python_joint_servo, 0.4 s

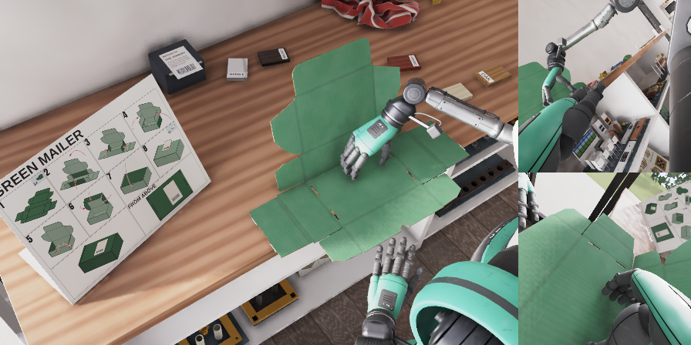R joints 25 35 -23 93 70 -79 -55, 468 -175 870, 0 0 -100, 24 97 0, 70, tips 15 4 124, 21 89 125, 4 89 126, -13 90 121, -27 92 108. L joints 6 48 -70 107 37 12 -17, 244 -26 771, 28 -55 -78, -35 70 -62, 29, tips 56 -104 74, 27 -143 97, 5 -153 102, -18 -145 97, -40 -123 85. Torso joints 324. Base. Camera 18 594 1924, 46 -42 -78, -68 -73 -1
right.servo_j([0.444, 0.604, -0.401, 1.618, 1.225, -1.376, -0.966])
right.gripper.move(0.070)
right.move_thumb(0.015, 0.004, 0.124)
right.move_index(0.021, 0.089, 0.125)
right.move_middle(0.004, 0.089, 0.126)
right.move_ring(-0.013, 0.090, 0.121)
right.move_little(-0.027, 0.092, 0.108)
left.servo_j([0.108, 0.831, -1.226, 1.875, 0.650, 0.215, -0.291])
left.gripper.move(0.029)
left.move_thumb(0.056, -0.104, 0.074)
left.move_index(0.027, -0.143, 0.097)
left.move_middle(0.005, -0.153, 0.102)
left.move_ring(-0.018, -0.145, 0.097)
left.move_little(-0.040, -0.123, 0.085)
torso.move(0.324)
base.move(0.000, 0.000, 0.000)

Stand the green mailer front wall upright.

right.servo_j([0.442, 0.605, -0.400, 1.617, 1.226, -1.375, -0.969])
right.move_index(0.021, 0.090, 0.125)
right.move_little(-0.027, 0.091, 0.109)
left.servo_j([0.182, 0.811, -1.283, 1.813, 0.636, 0.255, -0.236])
left.move_index(0.026, -0.143, 0.097)
left.move_middle(0.004, -0.153, 0.103)
